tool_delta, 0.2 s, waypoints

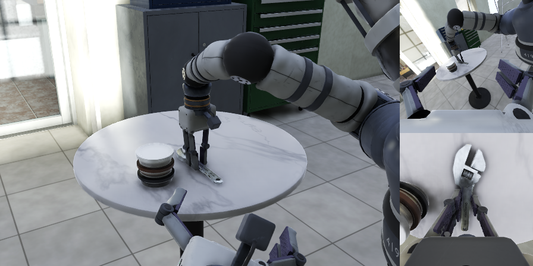R -6 482 948, 1 100 0, 83 -1 55, 22. L 37 282 400, 15 7 99, 91 39 -17, 120. Camera 504, 0 40 92, 100 0 0

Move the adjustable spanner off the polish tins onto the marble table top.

R499499502500500500526 L500500500
